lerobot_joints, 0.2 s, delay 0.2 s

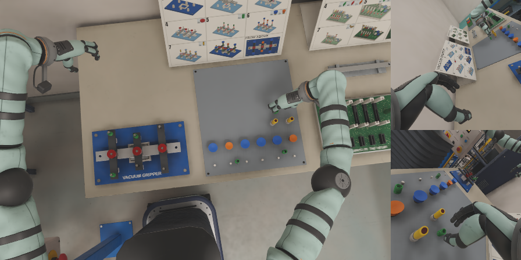R joints 54 60 -46 41 149 -109 -70, 505 -444 59, 0 1 -100, 0 100 1, 25, tips 13 21 104, 20 58 106, 6 58 105. L joints 91 31 -43 36 118 -95 -12, 662 121 296, 0 0 -100, -49 87 0, 50, tips 13 -8 105, 20 -71 106, 5 -71 106. Torso joints 296. Base. Camera 308 -125 1042, 17 -2 -99, -15 -99 0
{"right_j1.pos": 53.9, "right_j2.pos": 59.7, "right_j3.pos": -45.5, "right_j4.pos": 40.6, "right_j5.pos": 149.4, "right_j6.pos": -109.5, "right_j7.pos": -70.1, "right_grip.pos": 31, "right_thumb_x.pos": 12.8, "right_thumb_y.pos": 20.7, "right_thumb_z.pos": 104.5, "right_index_x.pos": 19.6, "right_index_y.pos": 58.4, "right_index_z.pos": 105.5, "right_middle_x.pos": 5.7, "right_middle_y.pos": 58.5, "right_middle_z.pos": 105.3, "left_j1.pos": 91.3, "left_j2.pos": 31.4, "left_j3.pos": -42.8, "left_j4.pos": 35.8, "left_j5.pos": 118.3, "left_j6.pos": -95.0, "left_j7.pos": -11.6, "left_grip.pos": 62, "left_thumb_x.pos": 12.6, "left_thumb_y.pos": -8.1, "left_thumb_z.pos": 104.6, "left_index_x.pos": 20.3, "left_index_y.pos": -70.6, "left_index_z.pos": 105.5, "left_middle_x.pos": 5.4, "left_middle_y.pos": -70.7, "left_middle_z.pos": 105.6, "t1.pos": 296.2, "forward.pos": 0.0, "left.pos": 0.0, "turn_left.pos": 0.0}

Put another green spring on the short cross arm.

{"right_j1.pos": 53.8, "right_j2.pos": 58.8, "right_j3.pos": -45.6, "right_j4.pos": 39.2, "right_j5.pos": 148.3, "right_j6.pos": -108.8, "right_j7.pos": -71.1, "right_grip.pos": 31, "right_thumb_x.pos": 12.9, "right_thumb_y.pos": 21.1, "right_thumb_z.pos": 104.5, "right_index_x.pos": 19.6, "right_index_y.pos": 58.1, "right_index_z.pos": 105.5, "right_middle_x.pos": 5.6, "right_middle_y.pos": 58.6, "right_middle_z.pos": 105.3, "left_j1.pos": 91.3, "left_j2.pos": 31.4, "left_j3.pos": -42.8, "left_j4.pos": 35.7, "left_j5.pos": 118.3, "left_j6.pos": -95.0, "left_j7.pos": -11.6, "left_grip.pos": 62, "left_thumb_x.pos": 12.7, "left_thumb_y.pos": -7.8, "left_thumb_z.pos": 104.6, "left_index_x.pos": 20.3, "left_index_y.pos": -71.2, "left_index_z.pos": 105.5, "left_middle_x.pos": 5.4, "left_middle_y.pos": -71.2, "left_middle_z.pos": 105.7, "t1.pos": 296.2, "forward.pos": 0.0, "left.pos": 0.0, "turn_left.pos": 0.0}
